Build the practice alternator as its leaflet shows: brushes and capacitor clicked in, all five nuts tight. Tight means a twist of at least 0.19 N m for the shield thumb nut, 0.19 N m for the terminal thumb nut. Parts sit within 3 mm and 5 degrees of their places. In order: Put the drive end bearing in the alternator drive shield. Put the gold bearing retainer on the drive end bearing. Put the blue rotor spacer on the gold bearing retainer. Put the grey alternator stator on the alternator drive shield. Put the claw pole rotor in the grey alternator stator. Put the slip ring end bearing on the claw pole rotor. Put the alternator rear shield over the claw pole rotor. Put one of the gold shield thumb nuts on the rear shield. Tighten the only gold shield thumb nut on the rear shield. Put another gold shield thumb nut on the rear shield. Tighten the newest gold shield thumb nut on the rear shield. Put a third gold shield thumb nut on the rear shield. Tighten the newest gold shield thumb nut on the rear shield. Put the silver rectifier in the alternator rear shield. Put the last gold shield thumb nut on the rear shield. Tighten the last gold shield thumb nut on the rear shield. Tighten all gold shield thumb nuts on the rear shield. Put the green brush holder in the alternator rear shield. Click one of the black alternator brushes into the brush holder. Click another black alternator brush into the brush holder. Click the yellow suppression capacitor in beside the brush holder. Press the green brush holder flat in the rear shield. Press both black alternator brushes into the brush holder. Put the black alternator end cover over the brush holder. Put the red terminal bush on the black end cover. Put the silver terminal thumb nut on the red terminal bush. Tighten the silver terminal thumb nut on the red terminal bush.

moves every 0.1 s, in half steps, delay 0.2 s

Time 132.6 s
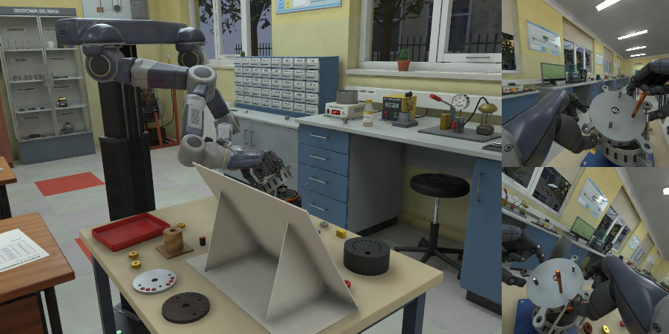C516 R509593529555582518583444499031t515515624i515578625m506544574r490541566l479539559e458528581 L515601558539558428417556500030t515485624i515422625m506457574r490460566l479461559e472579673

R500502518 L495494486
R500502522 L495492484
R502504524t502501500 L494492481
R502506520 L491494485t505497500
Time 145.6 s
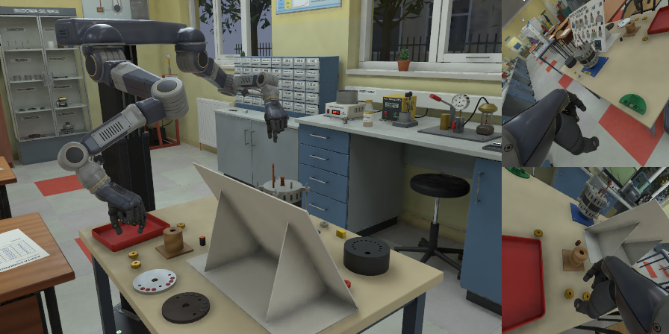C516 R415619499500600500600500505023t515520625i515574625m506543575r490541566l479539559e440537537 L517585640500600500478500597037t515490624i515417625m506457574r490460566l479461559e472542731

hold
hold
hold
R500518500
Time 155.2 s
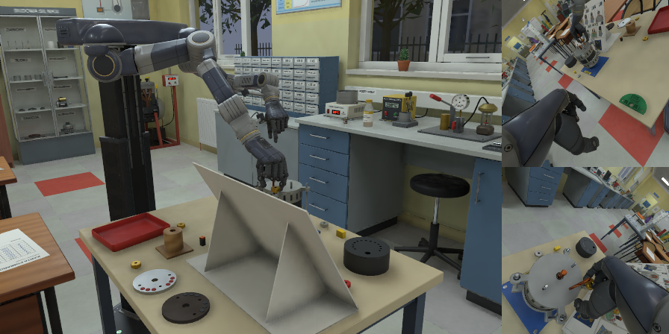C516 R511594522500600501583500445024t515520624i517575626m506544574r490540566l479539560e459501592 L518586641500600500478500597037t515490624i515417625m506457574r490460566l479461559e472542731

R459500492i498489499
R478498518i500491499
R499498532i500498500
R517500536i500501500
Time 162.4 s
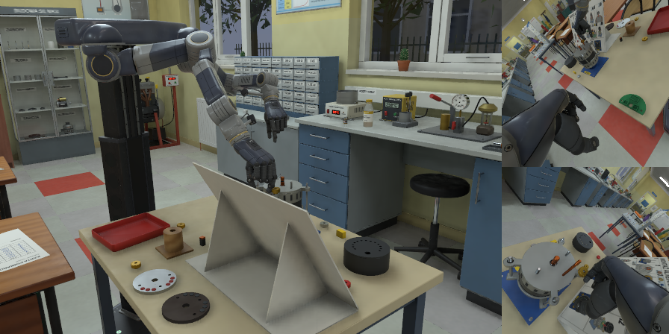C516 R504594521500600499582500443021t515520624i515568624m507544574r490540566l479539560e458501595 L517585640500600500478500597037t515490624i515417625m506457574r490460566l479461559e472542731

R523504492i500509502e502522498
R502500474i500502500
R483498464
R469498463
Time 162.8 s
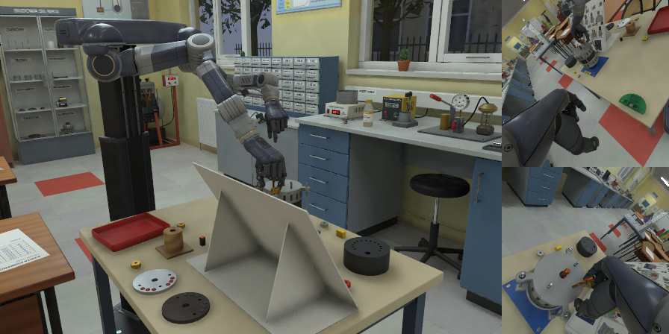C516 R511594524500600500582500443024t515520624i515574626m507544574r490540566l479539560e458504596 L518586641500600500478500597037t515490624i515417625m506457574r490460566l479461559e472542731

R459498462i498498500
R458500480i498491499
R467500507i500489499e497490510
R490498527i500497500
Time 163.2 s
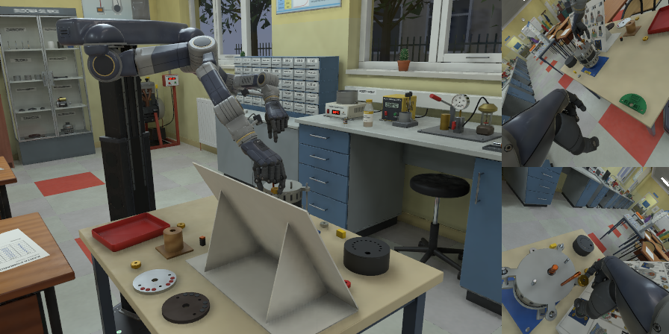C516 R507594517500600500583500444027t515520624i515581626m506544574r490540566l479539560e459505592 L518586641500600500478500597037t515490624i515417625m506457574r490460566l479461559e472542731

R509500537i500501500
R523500534
R537500531
R535502513i500508502
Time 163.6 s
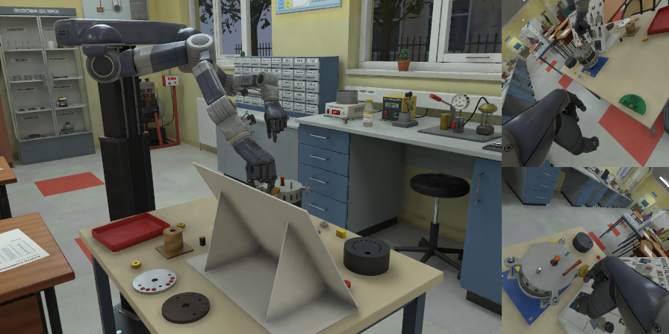C516 R503594521500600499582500443022t515520624i514570625m507544574r490540566l479539560e458504595 L517585640500600500478500597037t515490624i515417625m506457574r490460566l479461559e472542731

R523504494i500508502
R509500489i500502500e503500486
Re503496488
hold
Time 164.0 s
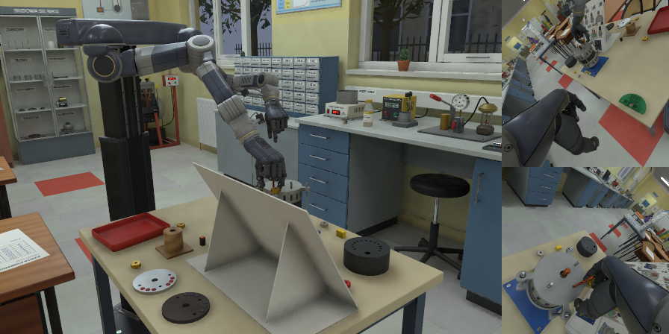C516 R511595524500600500582500443024t515520624i515574626m507544574r490540566l479539560e458505596 L518586641500600500478500597037t515490624i515417625m506457574r490460566l479461559e472542731

Ri500499500
hold
Ri500498500
R493500491 L489502489t500492500i500505500
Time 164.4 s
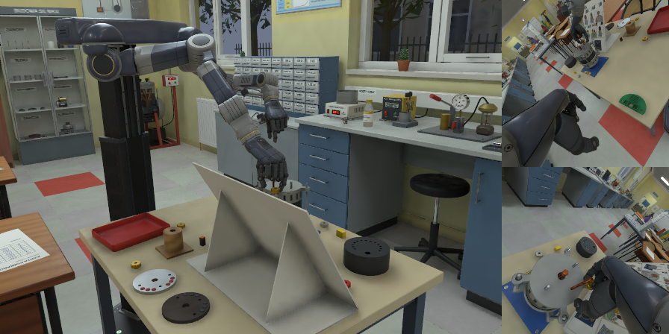C516 R511594524500600500583500444024t515520624i515575625m506544574r490540566l479539560e458504595 L517585641500600500478500597037t515490624i515417625m506457574r490460566l479461559e472542731

R486500477 L475508470t500490500
R475500466 L456516448500502500500t500496500i500505500
R464500457498500502500i499499500 L440522429500504500500t500497500i500505500
R460498454 L431526416500504500500t499500500i500501500
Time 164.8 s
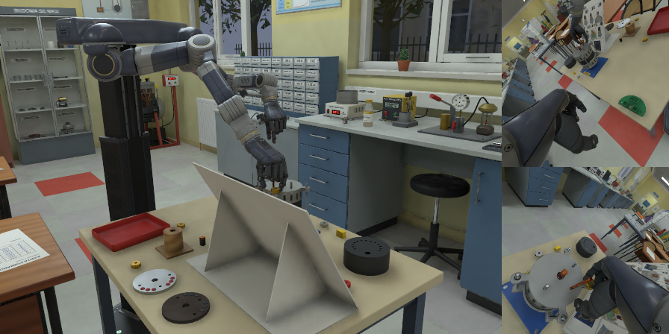C516 R511594522501600501583500444023t515520624i517573625m506544574r490540566l479539560e459504593 L514587637500600500478500597028t515482624i515422625m506457574r490460566l479461559e473544729

R463496463i497491499e502494482 L427526411500504500500t500495499i501505499m500500499r500499499l500500499e540534451
R481488486i499489499 L427526413500506498500t500499500i500501500m500499500r499500500l501500500
R494476499i500498500 L429526420t500496500i500505500m500500499r500500499
R487476507500496500500i500501500 L433528422500504500500t500500501i500500501m500500501r500500501l500500501
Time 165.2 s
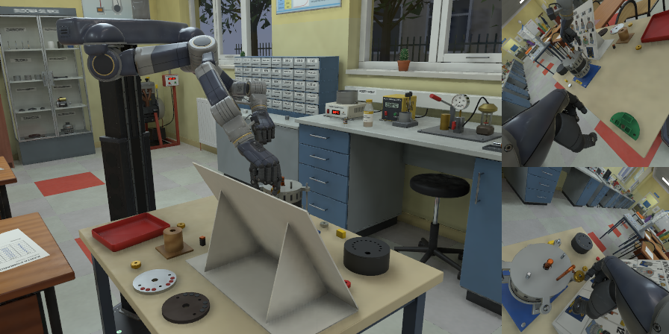C516 R505594515500600500583500444023t515520624i515573625m506544574r490540566l479539560e459503590 L500593618500600500481500598023t515480624i516426625m506457574r490460565l479461559e482551718

R469484509500488500500 L433530420500504500500t500497500i500502500m500501500
R441488509500478500500e498484500 L431530416498504500500t500501500i500499500m500500501
R415486511500468500500e499484494 L429528414498506500500
R396482513502460500500e499484484 L429526414
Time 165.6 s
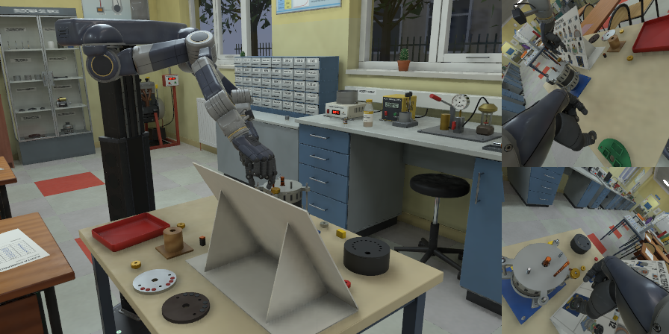C516 R502590516500600500585500448023t515520624i515573625m506544574r490540566l479539560e459501591 L487599603500600500484500599021t515479625i515427625m506457574r490460566l479461560e485560706

R390480517502458500500e502492480 L429528416500504500500
R390480521502456500500e503494470 L431528416500504500500
R390480521502456500500e503498460 L433528418498504498500
R390482519502456500500e503500448 L433530418498504498500
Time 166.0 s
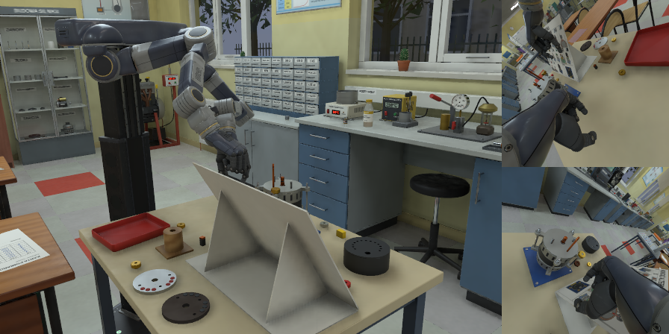C516 R479586520500600499597500476023t515520624i515573625m506544574r490540566l479539560e459497588 L470606582499600500488499599023t515479624i515427625m506457574r490460566l479461560e485571680

R390482519502456500500e503506444 L431528416498506500500
R400484517502462500500e503512448 L431528416
R418490515502468502500e500516454 L433528416498504500500
R443504511502478502500 L439526420498504500500
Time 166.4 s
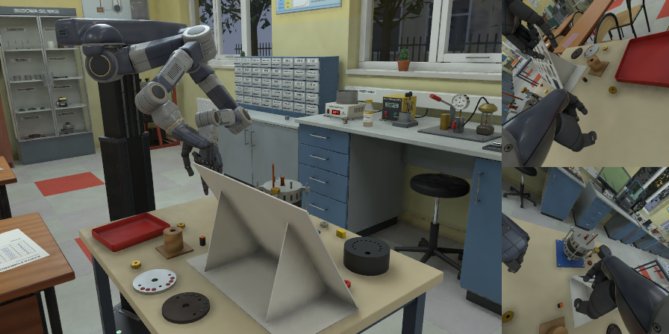C516 R459582524501600499600500505023t515520624i515573625m506544574r490540566l479539560e459497580 L457612566500600501491499600023t515479624i515427625m506457574r490460566l479461560e483573665

R467524505502488502500 L444524427498504500500
R486526505 L459528446
R494514503 L479534470e489492469
R498502504 L493528489
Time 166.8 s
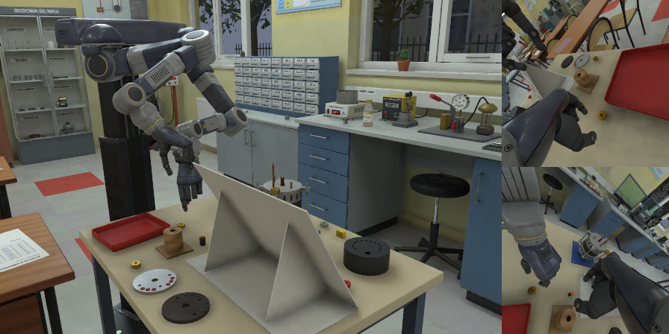C516 R446584526500600500597500522023t515520624i515573625m506544574r490540566l479539560e459503572 L442619548500600501495499600023t515479624i515427625m506457574r490460566l479461560e477569642

R500498504500498500500 L500512498
L500502502498502500500
R498498502500500500500
hold
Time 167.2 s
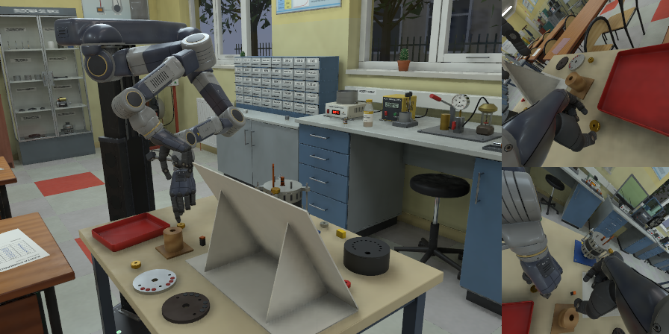C516 R445585526500600500597500523023t515520624i515573625m506544574r490540566l479539560e459503572 L440624545500600501495499600023t515479624i515427625m506457574r490460566l479461560e477569640

hold
hold
R501498506
hold
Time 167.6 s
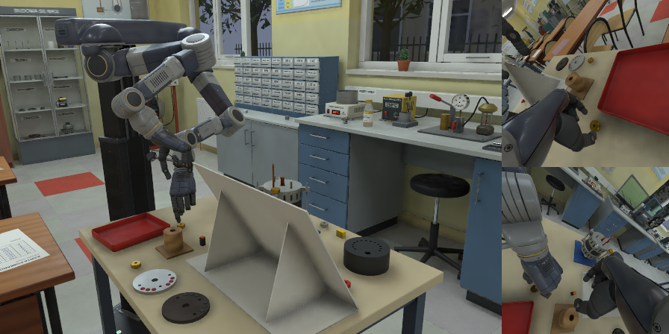C516 R445585526500600500597500523023t515520624i515573625m506544574r490540566l479539560e459503572 L440624545500600500495500600023t515479624i515427625m506457574r490460566l479461560e477569641

hold
hold
L502518504
L502534504
L500534504
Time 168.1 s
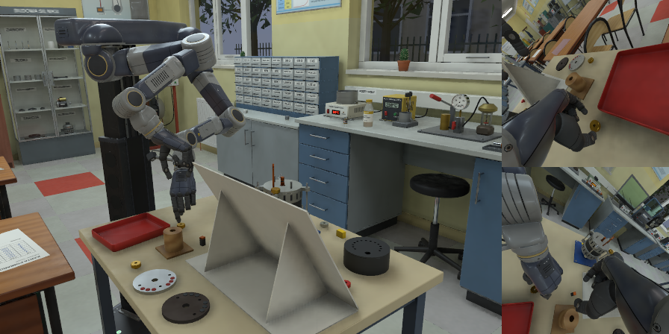C516 R446585526500600500597500523023t515520624i515573625m506544574r490540566l479539560e459503572 L440624545500600500495500600023t515479624i515427625m506457574r490460566l479461560e477569641

L500526502
L500514504
L498504502
hold
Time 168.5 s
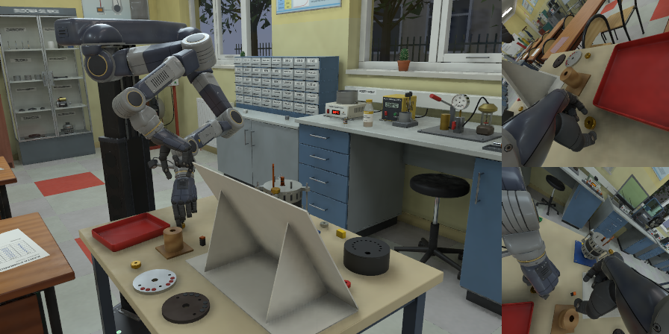C516 R446585526500600500597500523023t515520624i515573625m506544574r490540566l479539560e459503572 L441632546500600500495500600023t515479624i515427625m506457574r490460566l479461560e475571642

L500498502t500495500i500503500
Lt500489500i500511500
Li500511500
Lt500496499i500504499m500500499r500500499l500500499
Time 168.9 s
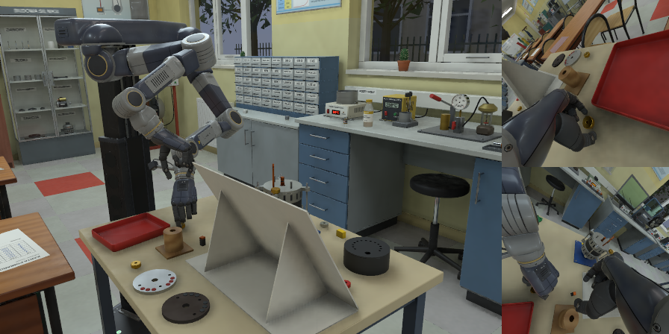C516 R446585526500600500597500523023t515520624i515573625m506544574r490540566l479539560e459503572 L441632545500600500495500600022t515478624i515427625m506457574r490460566l479461560e475571642

Lt501492498i501507498m500500497r500500497l501500498
Lt501488497i501510497l501500497
Lt501489497m500500497r500500497
L498496502m500500497r500500497l501500497
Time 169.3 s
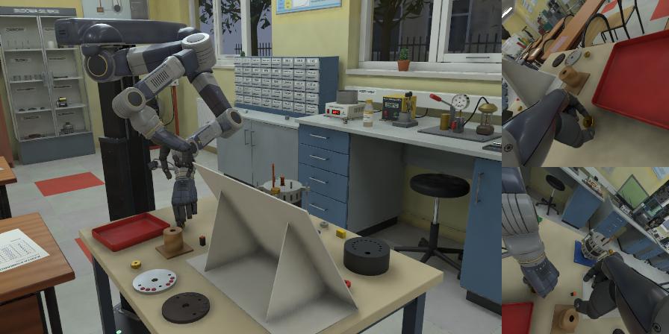C516 R446585526500600500597500523023t515520624i515573625m506544574r490540566l479539560e459503572 L441632546500600500495500600009t515470624i516436625m506456572r490460564l479461558e475571642

L498492502i501510497m500500497r500500497
L500486502m500500497r500500497l500500498
L500478502m500500497r500500497l500500498
L502462502
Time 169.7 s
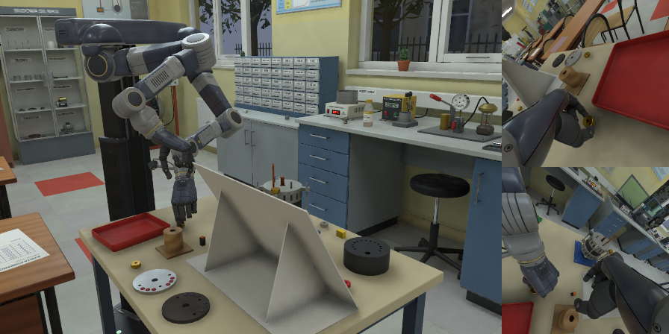C516 R446585526500600500597500523023t515520624i515573625m506544574r490540566l479539560e459503572 L440631546500600500495500600008t516469624i515436625m506456569r490460561l479461555e475571642

L510446503t500490497m500500497r500499498l500499498e520488500
L532438505e532484505
L558436507500498500500e537482513
L580444509i502510497m500499498r499499499l500499499e540480524
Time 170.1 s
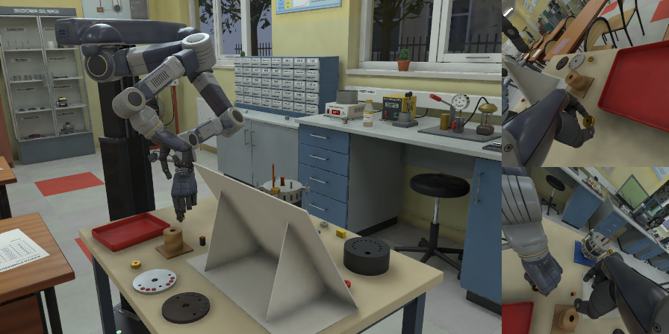C516 R446585526500600500597500523023t515520624i515573625m506544574r490540566l479539560e459503572 L442622546500600500495500600008t515469624i515436625m506456565r491460558l479460553e479569642

L591452510500498502500e540478526
L595456510e540478526
L595456510500498500500r500499499l500499499e538476523
L595456510
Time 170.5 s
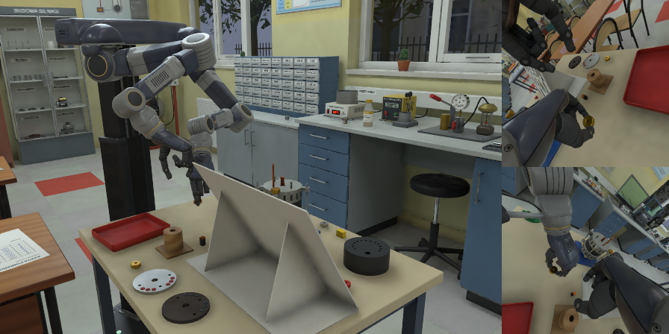C516 R446585526500600500597500523023t515520624i515573625m506544574r490540566l479539560e459503572 L457611547500600500494500600008t515469624i516436625m506455563r490459557l478459552e485566646

L595456510
L595456512500498500500
L595456510
L595456510500498500500
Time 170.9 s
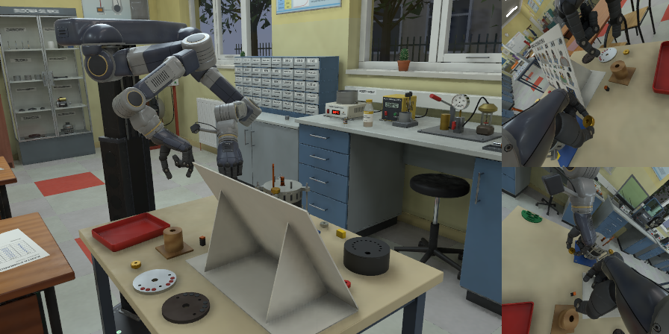C516 R446585526500600500597500523023t515520624i515573625m506544574r490540566l479539560e459503572 L481601549499600500493500600009t515469624i516436625m506455563r490458556l478458551e495559652

L595456510e532462505
L593456510500498500500
L589458510
L576468509500498498500
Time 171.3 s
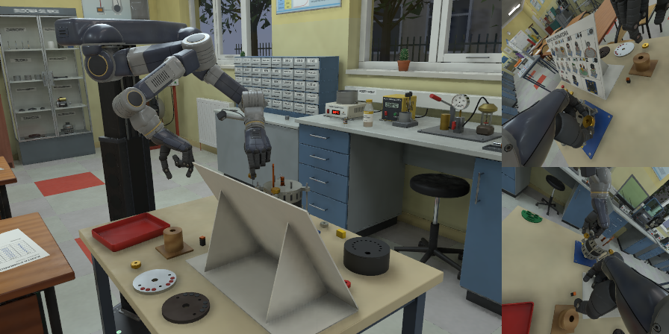C516 R446585526500600500597500523023t515520624i515573625m506544574r490540566l479539560e459503572 L503592551499600500492500600009t515469624i516436625m506455563r490458556l478458551e501552654

L558480507500498498500
L534502505
L514520503
L502518502
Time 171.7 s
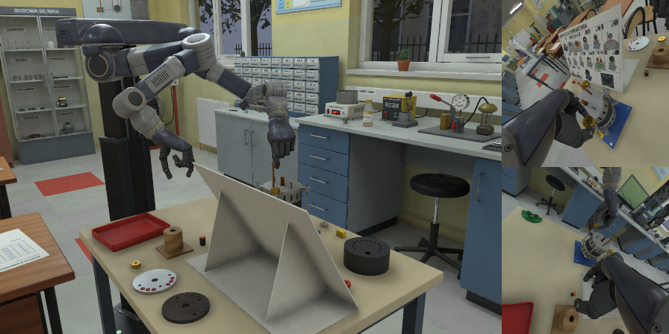C516 R446585526500600500597500523023t515520624i515573625m506544574r490540566l479539560e459503572 L517586552500600500490500600009t515469624i516436625m506455563r490458556l478458551e503548654

hold
L498500502
hold
L498500500
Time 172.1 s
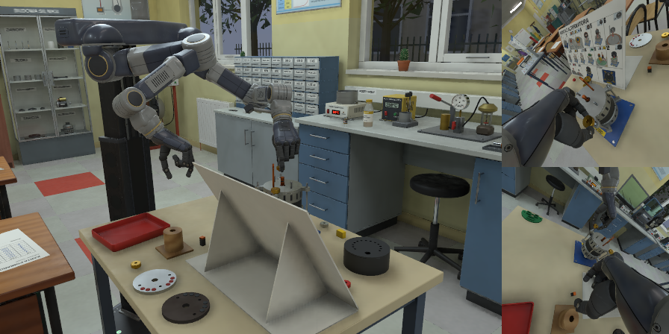C516 R446585526500600500597500523023t515520624i515573625m506544574r490540566l479539560e459503572 L519589552500600500490500600009t515469624i516436625m506455563r490458556l478458551e503549654

L498504500498500500500
L498506500496500502500
L498508500
L498508502
L496510502
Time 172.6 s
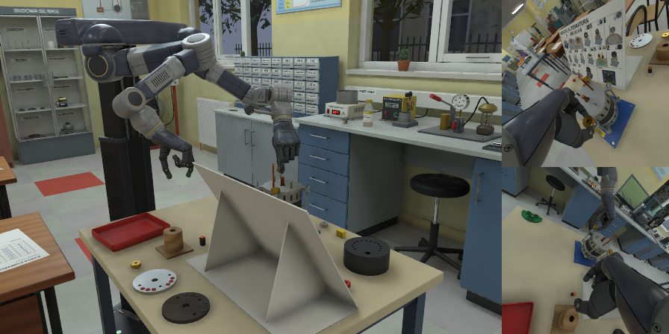C516 R446585526500600500597500523023t515520624i515573625m506544574r490540566l479539560e459503572 L519591552499600498490502600009t515469624i516436625m506455563r490458556l478458551e502550654

L498510502
L498508502
L498508502
hold
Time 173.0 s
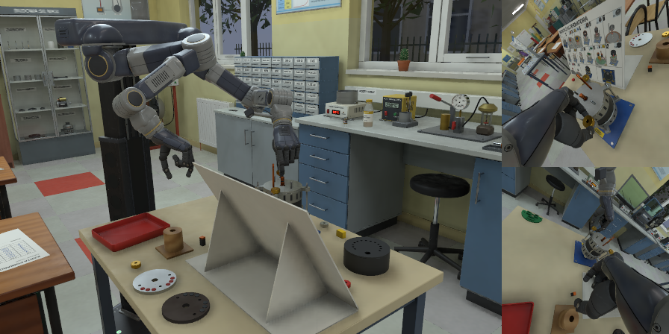C516 R446585526500600500597500523023t515520624i515573625m506544574r490540566l479539560e459503572 L519593552499600498490502599009t515469624i516436625m506455563r490458556l478458551e502551654

hold
L498500502t501492498i501508498r500499500
Lt500497499i500504499
Lt500501500i500499500r500501500
Lt500502500i500498500r500501500
Lt500503500i500497500
Lt500504500i500496500
Lt500507500i500494500m500501504r500500503l500501503
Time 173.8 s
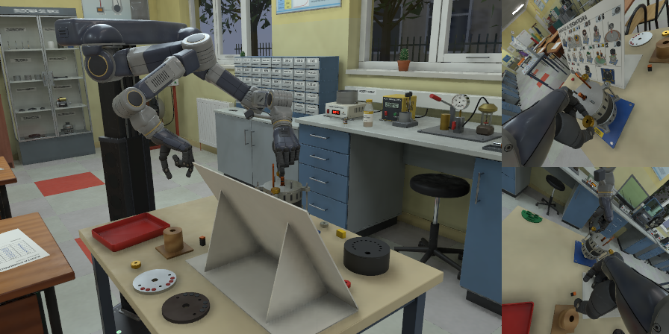C516 R446585526500600500597500523023t515520624i515573625m506544574r490540566l479539560e459503572 L519594552499600498490502599012t515471624i515434625m506455563r490458556l478458551e501552654

Lm500502507r500501504
Lt501505500m500502507r500503504l501502506
Lm500500506r500501505
Lt500501501m500499504r500500504l500500503
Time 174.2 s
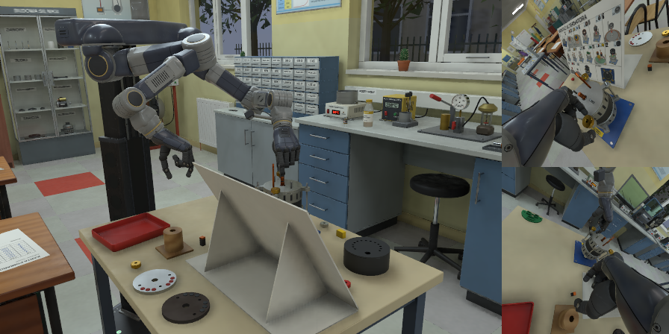C516 R446585526500600500597500523023t515520624i515573625m506544574r490540566l479539560e459503572 L519594552499600498490502599020t515478624i515428625m506457568r490459560l478459554e501552654

L497498516502500498500m500499503r500499503l500500502
L493498532504500498500r500500502l500500502e506500523
L479498530r500500502
L466498519502500498500i500503500
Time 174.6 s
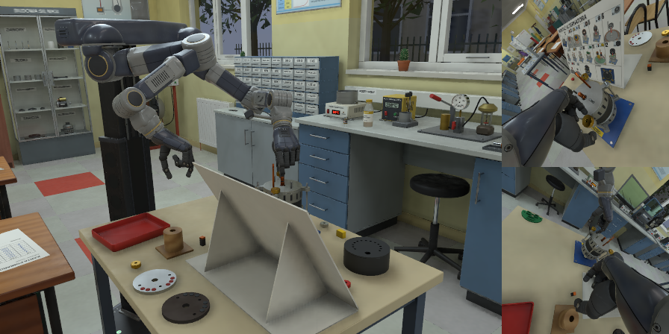C516 R446585526500600500597500523023t515520624i515573625m506544574r490540566l479539560e459503572 L519594554500600499490501600023t515479625i515427625m506456573r490460564l478460558e502552657

L468500519i500508500
L484500527i500510500
L508498527i500507500
L530500519
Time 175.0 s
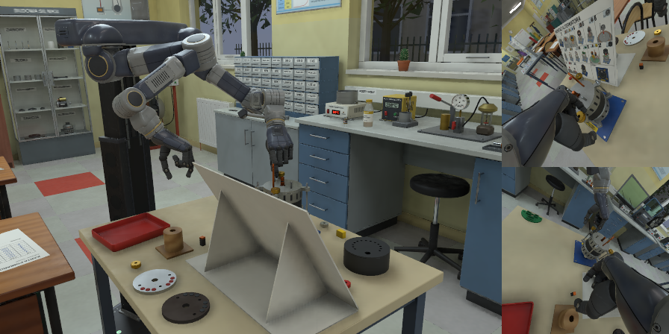C516 R446585526500600500597500523023t515520624i515573625m506544574r490540566l479539560e459503572 L514594558501600500490500600024t515479625i515425626m506456574r490460566l478461559e501554661

L542500506
L547500494500498500500i499497500
L532500483i499493500
L512500479i499491501
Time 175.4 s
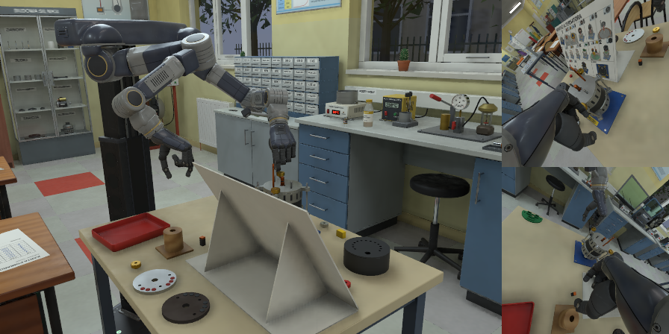C516 R446585527500600500597500523023t515520624i515573625m506544574r490540566l479539560e459503572 L520594562501600500490500600018t515479625i516436625m506456574r490460566l478461559e502553662

L486498481
R496498502 L467496487
L454498496e498502500
L446500501
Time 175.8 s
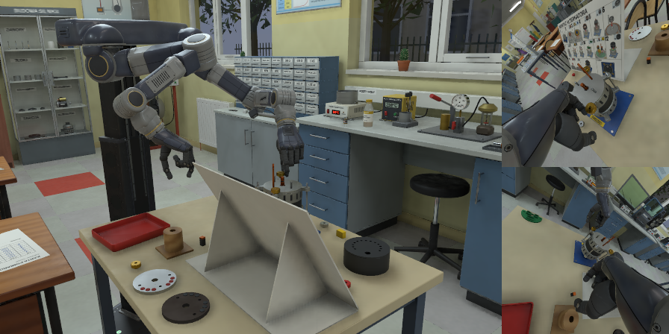C516 R446585526500600500597500523023t515520624i515573625m506544574r490540566l479539560e459503572 L522594558500600500490500599023t515479625i515427626m507456574r490460566l478461559e502552659

L457500514i503509499
L480500526i502512499
L508498527i501509499
L530500519i500504500
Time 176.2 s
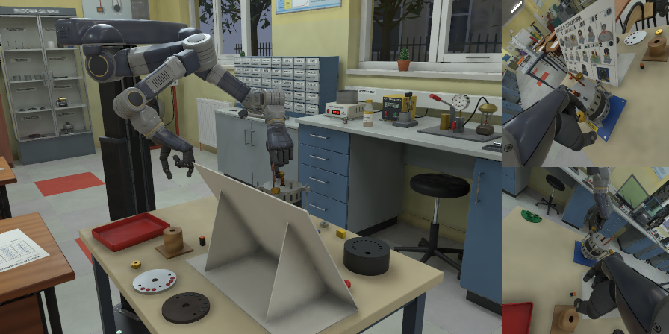C516 R446585526500600500597500523023t515520624i515573625m506544574r490540566l479539560e459503572 L514594557501600500490500599025t515479625i515422626m506456574r490460566l478461559e501554660

L542502506i499499500
L547502496i498495501
L531502485i498490501
L512500477i498489501
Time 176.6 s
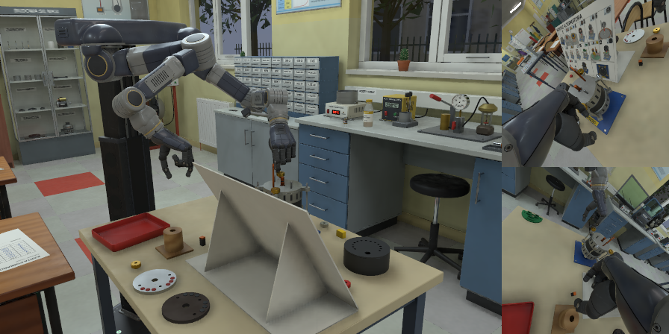C516 R446585527500600500597500523023t515520624i515573625m506544574r490540566l479539560e459503572 L518594562500600500490500600018t515479625i517435624m506456574r490460566l478461559e501554662

L488498479i499497500
L467496487i501500500
L456498496i501502500
L448500503
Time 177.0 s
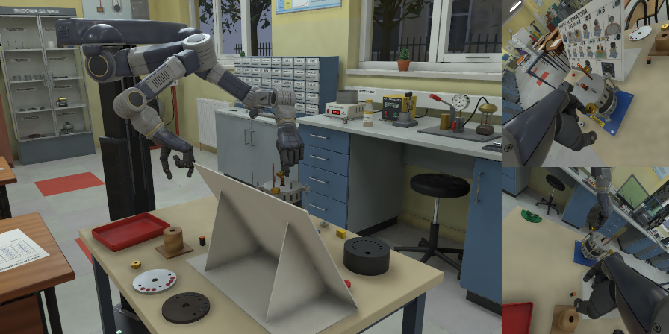C516 R446585526500600500597500523023t515520624i515573625m506544574r490540566l479539560e459503572 L522594557500600500490500599024t515479625i514425625m507456574r490460566l478461559e502552658

L458500516i502510500e497506514
L481500528i502512499
L510498527i501507499
L531500517
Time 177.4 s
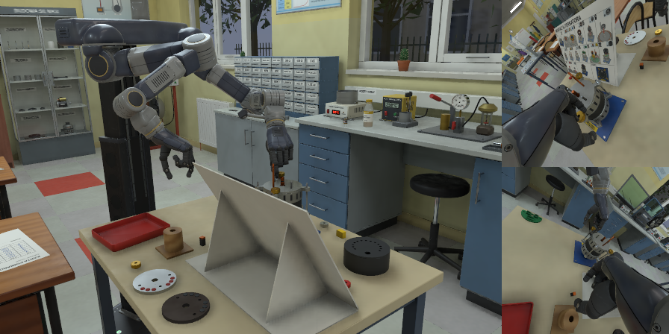C516 R446585526500600500597500523023t515520624i515573625m506544574r490540566l479539560e459503572 L514594558501600500490500599023t515479625i515425626m506456574r490460566l478461559e501554662

L542500506i499498501
L547500496i498494501
L531502485i497490502
L510500477i498490501
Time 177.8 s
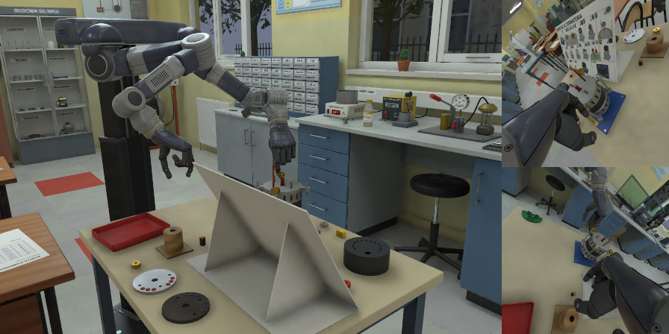C516 R446585527500600500597500523023t515520624i515573625m506544574r490540566l479539560e459503572 L520594562500600500490500600018t515479625i517435624m506456574r490460566l478461559e502553662

L486498481i499496500
L467496487i500500499
L456498496i501502500
L448500501i502505500
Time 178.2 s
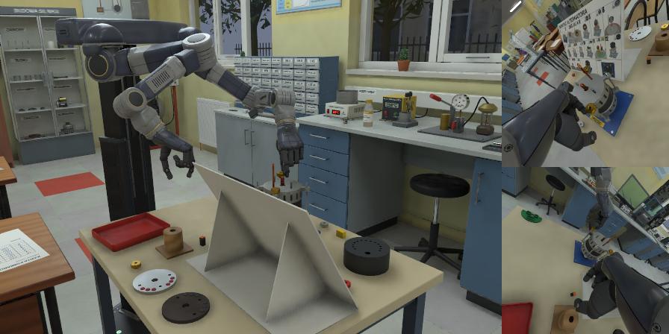C516 R446585526500600500597500523023t515520624i515573625m506544574r490540566l479539560e459503572 L522594558500600500490500599024t515479625i514425626m507456574r490460566l478461559e502552659

L458500516i503510500e499508514
L481500528i502512499
L510498527i501507499
L531500517i500501500
